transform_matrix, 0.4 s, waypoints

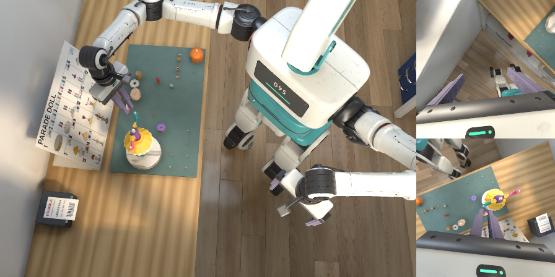R 495 -336 309, -4 22 -97, 98 22 1, 14. L 357 258 404, 0 0 -100, 0 -100 0, 128. Base. Camera 663 206 1436, -24 -23 -94, -73 69 2
right matrix: -0.214 0.976 -0.044 0.495 0.951 0.218 0.219 -0.336 0.223 0.005 -0.975 0.309; gripper: 0.014
left matrix: 1.000 0.000 0.000 0.357 0.000 -1.000 0.000 0.258 0.000 0.000 -1.000 0.404; gripper: 0.128
base: 0.000 0.000 0.000

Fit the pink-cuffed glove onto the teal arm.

right matrix: -0.222 0.973 -0.055 0.486 0.947 0.229 0.224 -0.332 0.230 -0.002 -0.973 0.312; gripper: 0.000
left matrix: 1.000 0.000 0.000 0.357 0.000 -1.000 0.000 0.258 0.000 0.000 -1.000 0.403
